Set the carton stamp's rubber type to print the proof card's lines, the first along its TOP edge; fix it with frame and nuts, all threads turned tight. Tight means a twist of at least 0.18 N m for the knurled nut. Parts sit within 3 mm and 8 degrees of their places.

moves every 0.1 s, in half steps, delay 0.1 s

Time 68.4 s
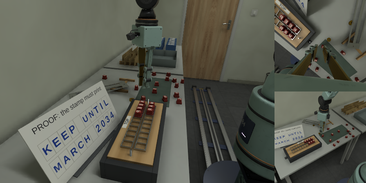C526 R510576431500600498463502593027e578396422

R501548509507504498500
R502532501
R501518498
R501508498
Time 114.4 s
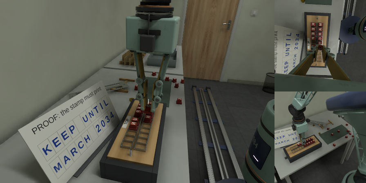C526 R509564361501600503596500472018e583389367

R494548487
R499534497
R500520500497500503500
R500512500
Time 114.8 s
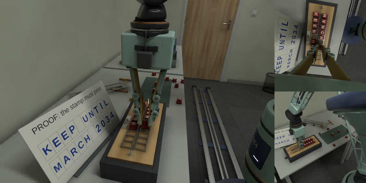C526 R508573356501600501598499478018e575393364

hold
hold
hold
R500502500
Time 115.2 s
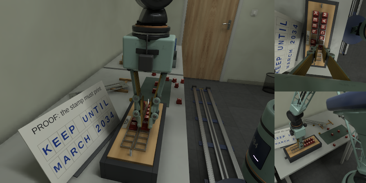C526 R508575356500600500598500478018e575393365

R500504500
R500506500
R500508500
R500510500
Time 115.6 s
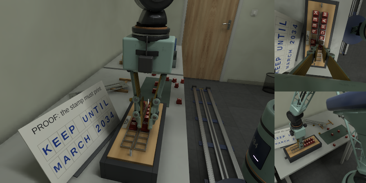C526 R508576356500600500598500478018e574394365

R500510500
R500508500
R500504500
hold
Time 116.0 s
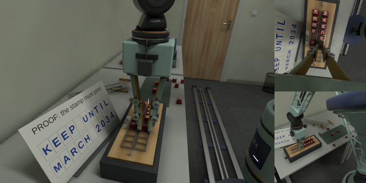C526 R508577356500600500598500478018e572395364

hold
R500500500500500500510
R500500500500500500506
hold
hold
